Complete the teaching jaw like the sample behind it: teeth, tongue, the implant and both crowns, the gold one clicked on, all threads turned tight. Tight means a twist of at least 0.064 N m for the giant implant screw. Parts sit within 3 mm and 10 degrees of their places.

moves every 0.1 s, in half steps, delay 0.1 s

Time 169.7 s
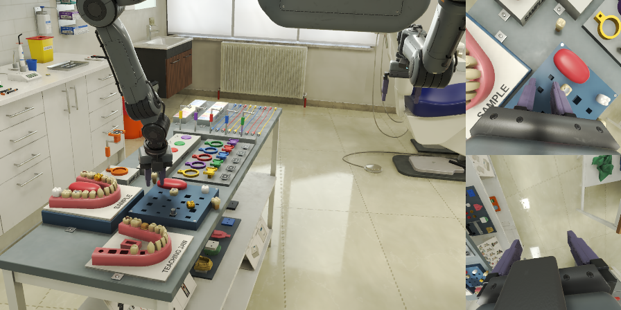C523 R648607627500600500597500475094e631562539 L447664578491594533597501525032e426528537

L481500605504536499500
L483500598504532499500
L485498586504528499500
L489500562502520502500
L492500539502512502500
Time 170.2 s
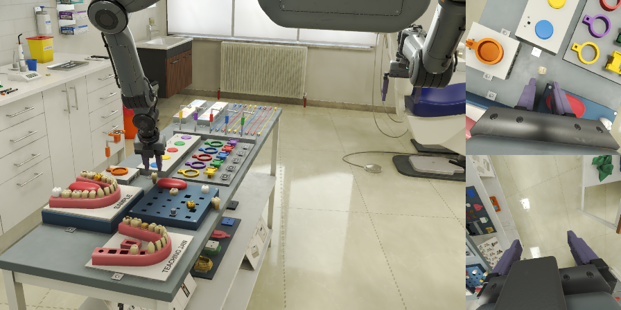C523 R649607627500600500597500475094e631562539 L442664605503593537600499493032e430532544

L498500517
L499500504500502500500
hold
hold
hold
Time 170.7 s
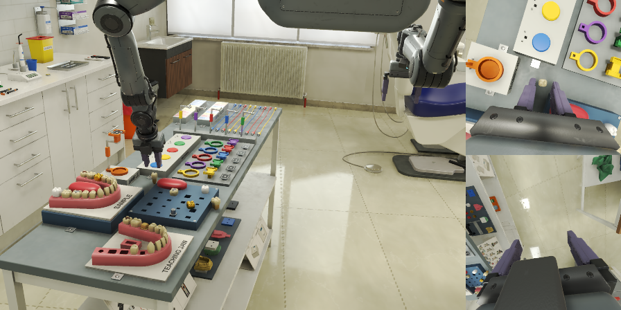C523 R649607627500600500597500475094e631562539 L441664610505593537599500487032e431534546

L500514500
L500528500
L502536502
L499536506500502500500
L500530508
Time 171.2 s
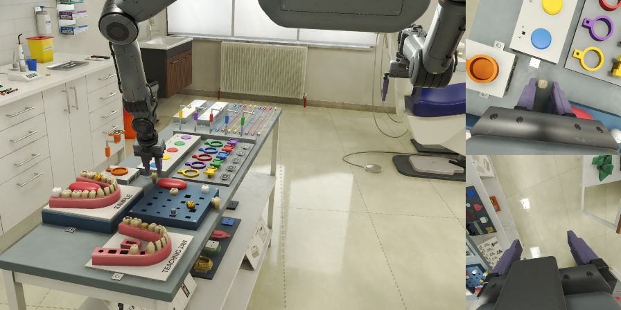C523 R649607627500600500597500475094e631562539 L441671611505593537599500486032e436540547

L502522508
hold
L500504500
hold
L500500500500500500496
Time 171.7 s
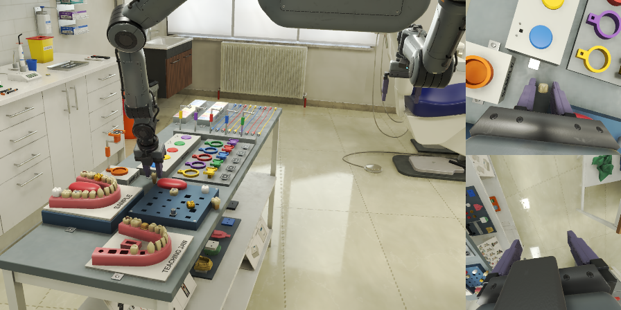C523 R649607627500600500597500475094e631562539 L441674612505593537599500486032e439544548

hold
hold
hold
L500500500500500500496
hold
L500500500500500500496
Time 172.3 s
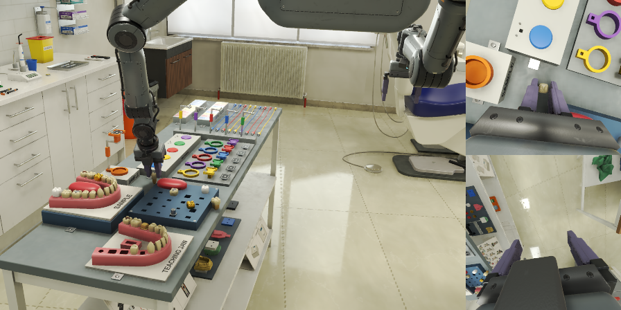C523 R649607627500600500597500475094e631562539 L441674612505593537599500486024e439543548

hold
L500500500500500500496
hold
L500500500500500500496
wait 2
L500482500
L499464496500498500500
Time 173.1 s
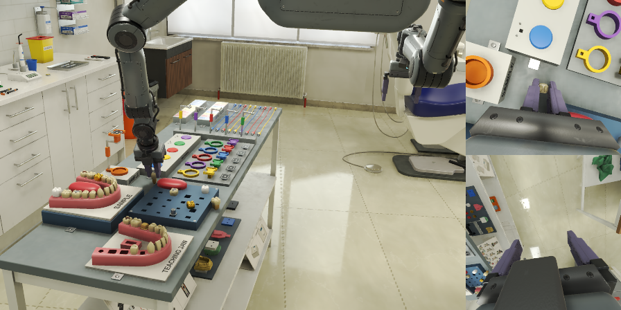C523 R649607627500600500597500475094e631562539 L442672612505593537599500486020e438542548

L497454486498494500500
L502454471498488498500
L506466445495476495500
L508480418490466494500
L510492399489460496500
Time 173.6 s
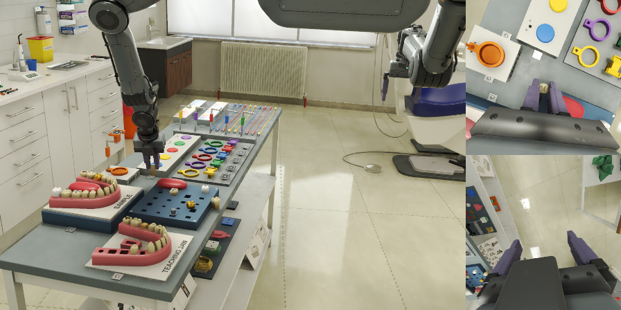C523 R648607627500600500597500475094e631562539 L442663603502594535600498500020e430532544

L509496393491456498500
L508498391491454498500
L508498390491452498500
L508498391493452497500
L510498389494452499500
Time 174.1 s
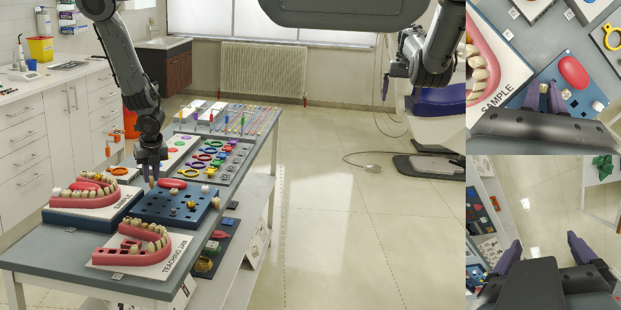C523 R649607627500600500597500475094e631562539 L444661570490597524588497547020e424523537

L510496389494452501500
L510496391495454503500
L508498391497454503500
L508498390499452504500
L510496389499452504500
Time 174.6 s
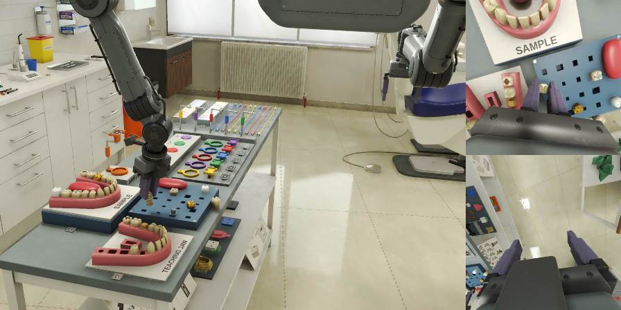C523 R649607627500600500597500475094e631562539 L446660543480597515563501578020e423523533

L510496391499454506500
L508496391500454508500
L510496389502452508500e507522468
L510496389504454509500
L509496393504456509500
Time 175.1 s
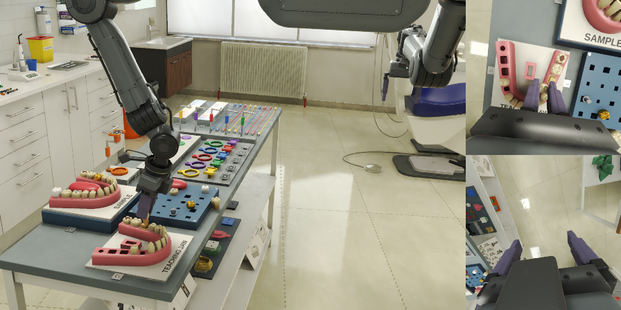C523 R648607627500600500597500475094e631562539 L449659512470595504522503598020e424527524

L508496400502460510500
L506500419504466509500
L505510450504478507500
L502518475501490504500
L500514492
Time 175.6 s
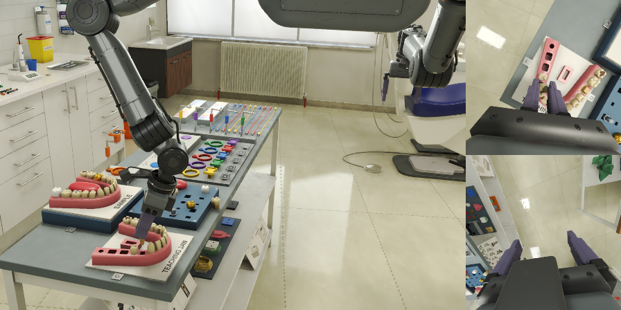C523 R649607627500600500597500475094e631562539 L451660491462593497492500600020e427533513

hold
hold
L500500502
hold
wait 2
L500508502500498502500
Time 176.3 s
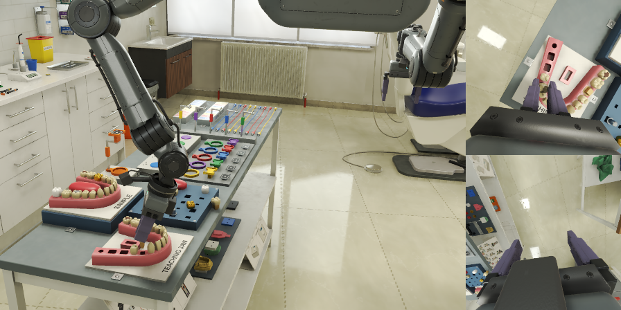C523 R649607627500600500597500475094e631562539 L451661491462592496491500600020e428535512

L500518502501498506500
L500520500
L500518500
L498516502
L500516502
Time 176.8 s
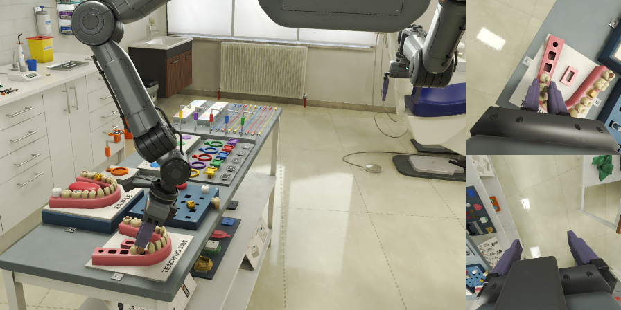C523 R648607627500600500597500475094e631562539 L451666491460591497490499600020e430539510

L500518500
L500518500
L500512500
hold
hold
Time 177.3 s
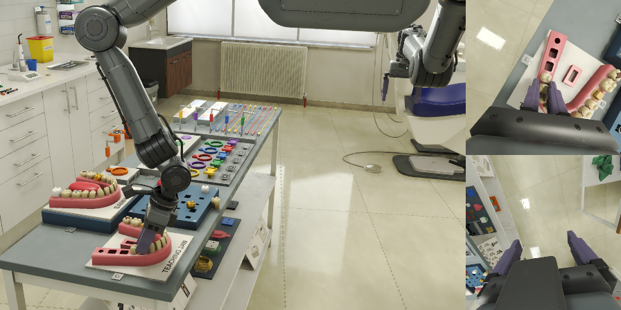C523 R649607627500600500597500475094e631562539 L451669491460592497490499600020e432541509

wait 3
L498500502
hold
hold
L500500502500500500510
L500500502500500500506
hold
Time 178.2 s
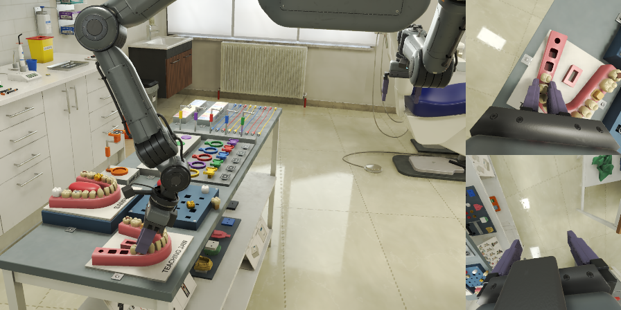C523 R648607627500600500597500475094e631562539 L451669491460592496490500600020e432541509

hold
hold
hold
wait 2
L500480500
L501462504502498500500
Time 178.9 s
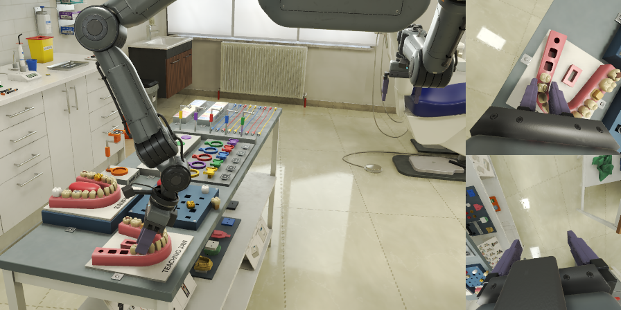C523 R649607627500600500597500475094e631562539 L451669491460592496490500600026e431540509

L502454518503494497500
L508456537506488492500
L516474568509476486500
L523496591512468481500
L529508608514462478500
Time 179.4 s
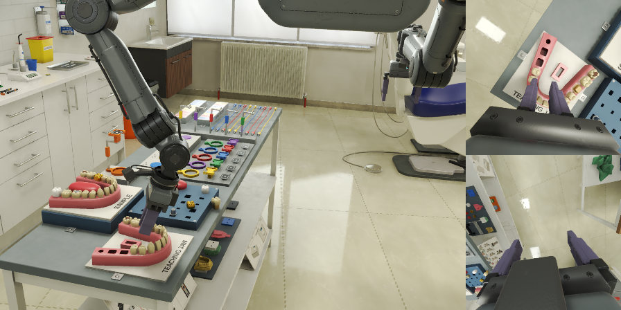C523 R648607627500600500597500475094e631562539 L453659499466594497480496598026e426531514

L529512610513460477500
L528512615511460475500
L529510610509460475500
L527510602505462478500
L522508587504466481500e505510521
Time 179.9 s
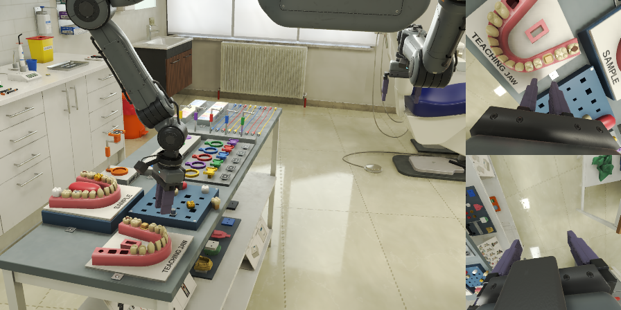C523 R648607627500600500597500475094e631562539 L461662532490599499442495581026e424529522

L517506566503476485500
L511504541502486491500
L506502517501492496500
L501500504
hold
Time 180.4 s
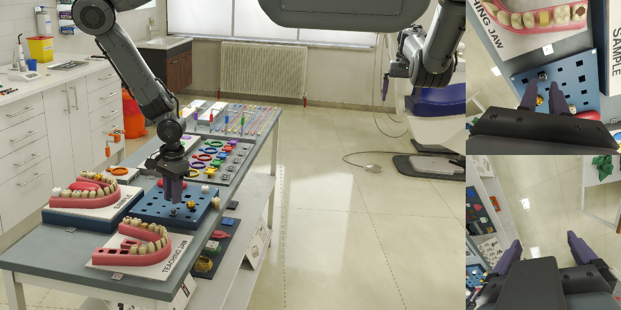C523 R649607627500600500597500475094e631562539 L465663545500600500428500570026e425530525

hold
hold
L500514500
L500528500500502500500
L502536498
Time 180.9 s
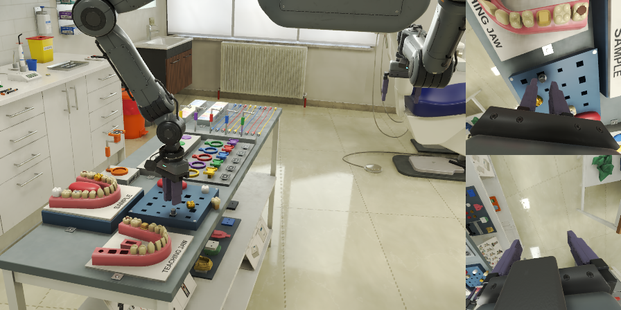C523 R648607627500600500597500475094e631562539 L464666545500600500429500570026e426533524

L500538500500502500500
L498532500
L500524500
L500512500
hold
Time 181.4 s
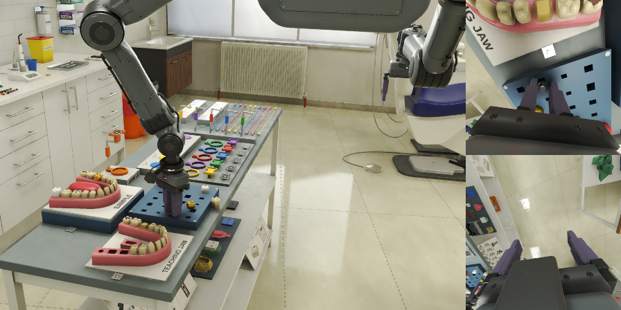C523 R649607627500600500597500475094e631562539 L464674545500600500430500571026e430539522

hold
L500500500500500500496
hold
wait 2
L500500500500500500496
hold
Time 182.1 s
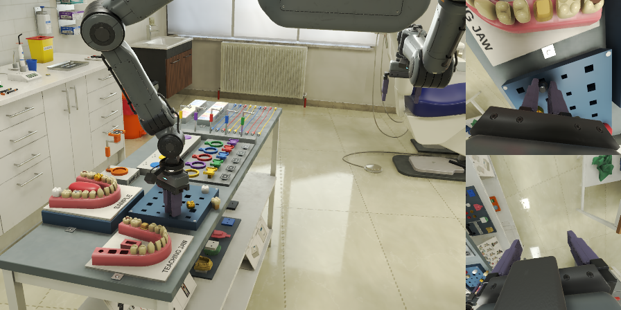C523 R649607627500600500597500475094e631562539 L464674545500600500430500571018e430539522

L500500500500500500496
hold
L500500500500500500496
hold
L500500500500500500497
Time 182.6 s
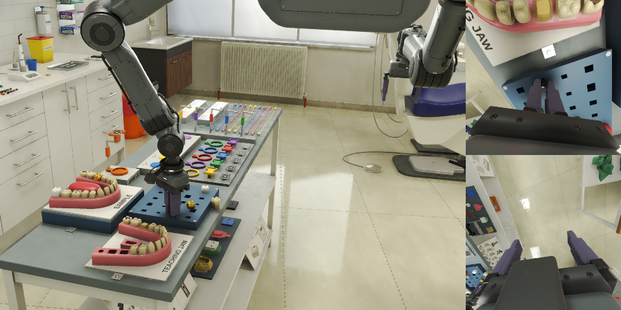C523 R649607627500600500597500475094e631562539 L464674545500600500430500571013e430539522

L500500500500500500497
L500500500500500500497
L500500500500500500497
L500500500500500500506
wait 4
L500484500
L498466498500502500500
L492454492500506500500
L486452483500514500500
L473464461500528500500
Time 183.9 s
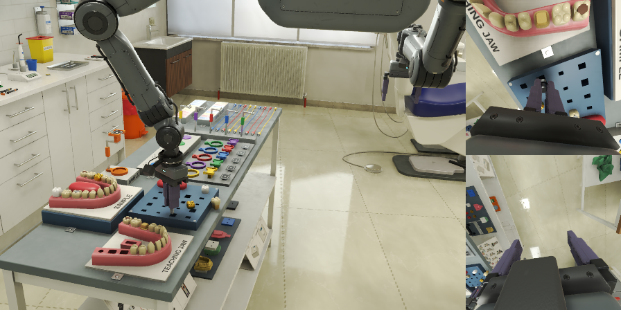C523 R649607627500600500597500475094e631562539 L463665543500600500434500575013e425531524

L458480442500542500500
L447490428500552500500
L441494421500558500500
L438496416500562500500
L438496416500562500500
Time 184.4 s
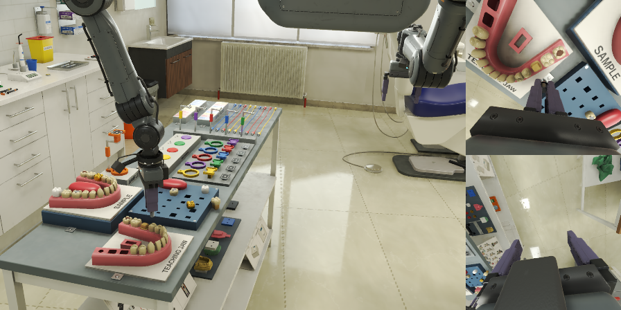C523 R648607627500600500597500475094e631562539 L450662526500600500471500596013e422522525

L438496416500562500500
L440496415500562500500
L440496417500562500500
L441496421500560502500
L449496430500552502500
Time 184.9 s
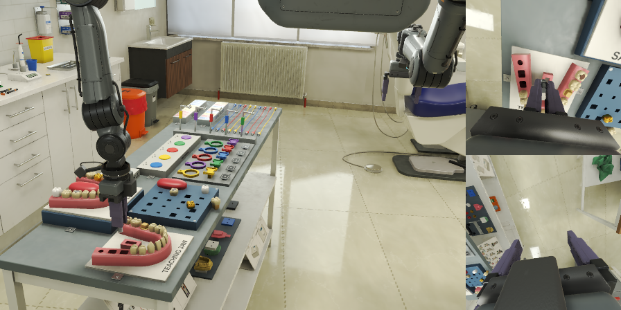C523 R649607627500600500597500475094e631562539 L432660501500600500535500594013e420518521

L460500443500542500500
L474510465500526500500
L488518482500512500500
L499514494
hold
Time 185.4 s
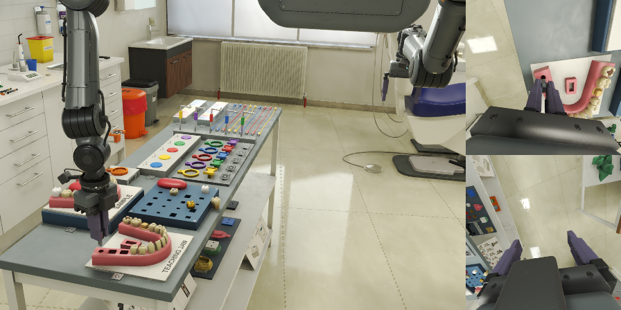C523 R649607627500600500597500475094e631562539 L426663492500600500555500584013e421522516

hold
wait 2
L500508502503502503500
L500516502504502507500
L500518500
L500516500
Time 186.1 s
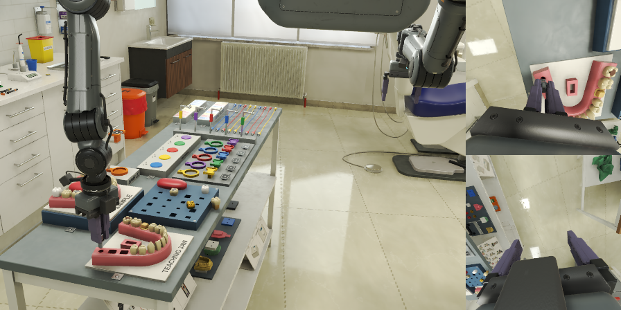C523 R649607627500600500597500475094e631562539 L426665492497600502555500583013e422524514

L500514502
L500514500
L500516500
L500516500
hold
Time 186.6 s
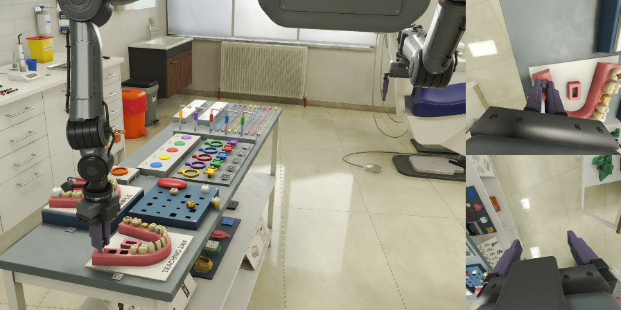C523 R649607627500600500597500475094e631562539 L426669492497600502555500583013e424527513

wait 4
L502502502
hold
hold
L502502502502500500510
L502502502502500500506
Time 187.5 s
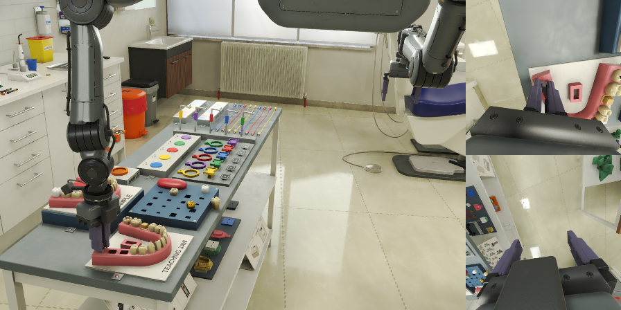C523 R648607627500600500597500475094e631562539 L425670492496600502555500583013e424528512

hold
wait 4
L500500500
hold
hold
L500500500500486500505
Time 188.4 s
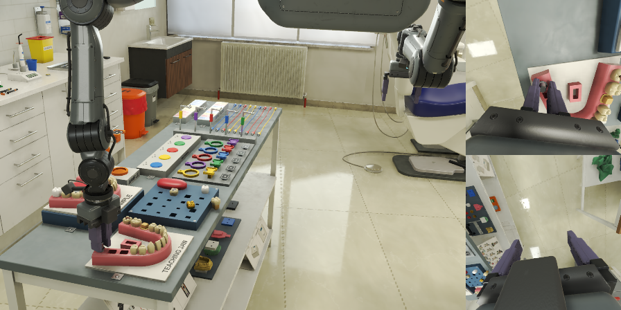C523 R649607627500600500597500475094e631562539 L426670492496600503555500583019e424528512

L500500500500470500500
L500500500502448498500
L500500498502430498500
L500500498502414498500
L500500500502402498500
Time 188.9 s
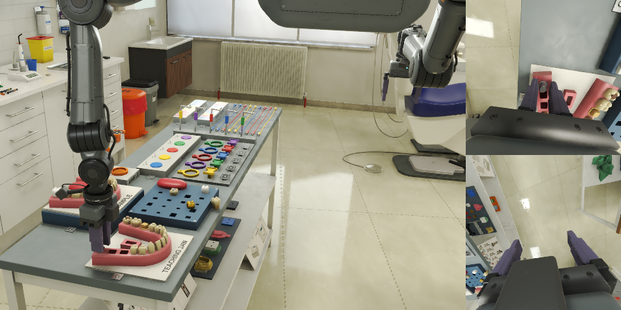C523 R648607627500600500597500475094e631562539 L426670492497600502513499599024e424527509

L500500500502398498500
L500500500502396498500
L500500500502396498500e500496490
L500500500502398498500e500498498
L500500500502398498500e500500500
